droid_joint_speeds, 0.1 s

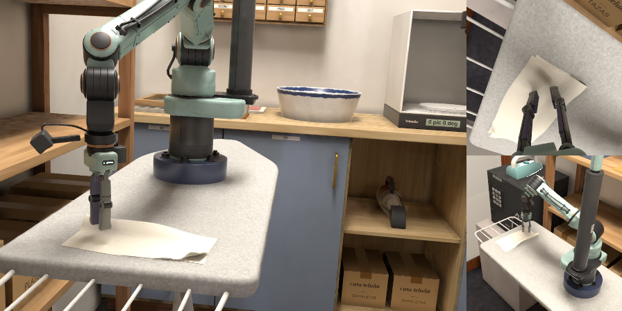R joints -14 64 -42 82 -45 31 -114, 446 -51 916, 0 1 -100, -72 -70 0, 21. Camera 1222 235 1179, -98 -11 -19, -12 99 5

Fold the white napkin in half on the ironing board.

[-0.26, -0.52, -0.40, 0.33, -0.28, 0.29, 0.02, 0.43]
